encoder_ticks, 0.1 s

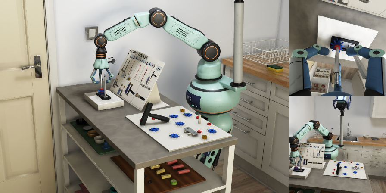R joints 20 47 65 2 63 -93, 593 -213 979, 0 0 -100, 30 95 0, 47, tips 0 -32 133, 27 15 132, -27 16 133. Torso joints 308. Base. Camera 1498 1942 1717, -46 -82 -33, -88 48 1
2271,2584,2792,2069,2761,994,47,0,-32,133,27,15,132,-27,16,133,308,0,0,2048

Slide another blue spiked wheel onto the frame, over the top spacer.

2272,2553,2765,2068,2819,995,47,0,-32,133,27,16,132,-27,16,132,308,0,0,2048
